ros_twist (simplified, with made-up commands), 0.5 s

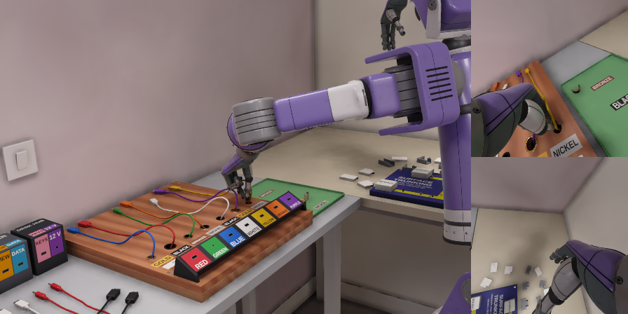R 562 -368 437, -44 18 -88, 83 -29 -47, 96, tips 15 -12 123, 21 106 124, 4 106 125, -13 107 122. L 511 291 65, -13 -15 -98, -93 -32 17, 0, tips 16 -41 124, 16 -54 125, 6 -44 67, -10 -42 59. Base. Camera -763 1141 645, 80 -52 -29, -55 -83 -5

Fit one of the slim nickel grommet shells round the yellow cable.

right_twist: {linear: {x: 0.000, y: 0.000, z: 0.000}, angular: {x: 0.00, y: 0.00, z: 0.00}}
right_gripper: {position: 0.096}
right_thumb: {thumb_x: 0.000, thumb_y: 0.000, thumb_z: 0.000}
right_index: {index_x: 0.000, index_y: 0.000, index_z: 0.000}
right_middle: {middle_x: 0.000, middle_y: 0.000, middle_z: 0.000}
right_ring: {ring_x: 0.000, ring_y: 0.000, ring_z: 0.000}
left_twist: {linear: {x: 0.001, y: -0.001, z: -0.002}, angular: {x: -0.05, y: -0.01, z: 0.00}}
left_gripper: {position: 0.000}
left_thumb: {thumb_x: 0.000, thumb_y: 0.000, thumb_z: 0.000}
left_index: {index_x: 0.000, index_y: 0.000, index_z: 0.000}
left_middle: {middle_x: 0.000, middle_y: 0.000, middle_z: 0.000}
left_ring: {ring_x: 0.000, ring_y: 0.000, ring_z: 0.000}
cmd_vel: {linear: {x: 0.000, y: 0.000}, angular: {z: 0.000}}
